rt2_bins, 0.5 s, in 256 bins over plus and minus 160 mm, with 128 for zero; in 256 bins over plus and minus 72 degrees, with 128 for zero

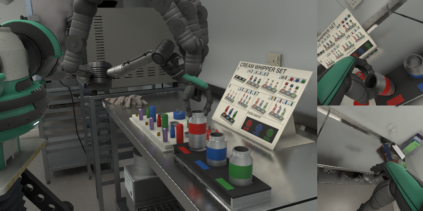R 339 -403 397, -1 0 -100, 98 -19 -1, 96, tips 15 -12 123, 21 106 124, 4 106 125, -13 107 122, -28 104 102. L 519 233 163, 0 0 -100, -96 -29 0, 36, tips 15 -21 124, 24 -71 125, 5 -72 125, -10 -42 56, -22 -41 51. Base. Camera 351 -692 426, 5 97 -25, 100 -6 -3

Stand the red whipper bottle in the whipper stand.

0 128 128 128 128 128 128 0 128 128 128 128 128 128 128 128 128 128 128 128 128 128 128 128 128 118 128 128 128 200 127 127 128 128 128 128 128 128 128 128 127 127 128 128 128 128 128 128
